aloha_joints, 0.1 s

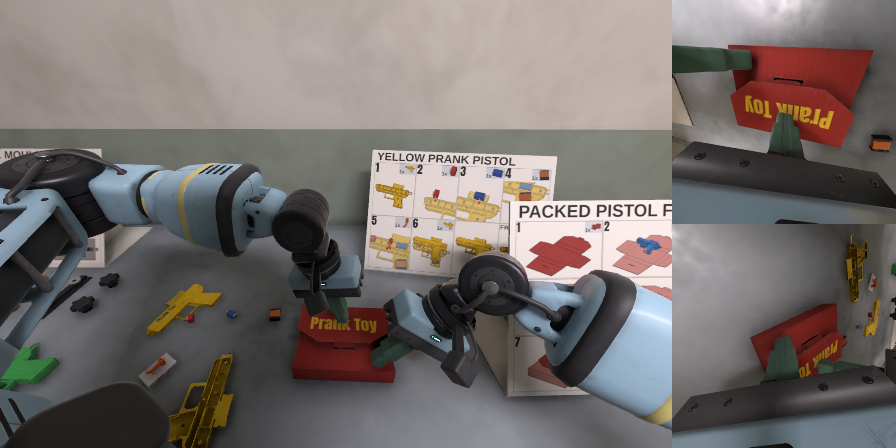R joints 117 16 -87 93 -70 66 -134, 442 87 844, -30 51 -80, -34 73 59, 0. L joints -42 129 75 120 95 -67 85, 476 174 854, 13 -24 -96, -28 92 -27, 0. Torso joints 306. Base. Camera 221 43 1229, 74 42 -53, 49 -87 0
[-0.727, 2.244, 1.304, 2.096, 1.656, -1.162, 1.478, 0.00, 2.042, 0.271, -1.512, 1.622, -1.222, 1.150, -2.344, 0.00, 0.306, 0.000, 0.000, 0.000]

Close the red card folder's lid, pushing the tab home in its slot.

[-0.729, 2.245, 1.302, 2.092, 1.655, -1.162, 1.474, 0.00, 2.031, 0.264, -1.530, 1.615, -1.236, 1.149, -2.343, 0.00, 0.306, 0.000, 0.000, 0.000]
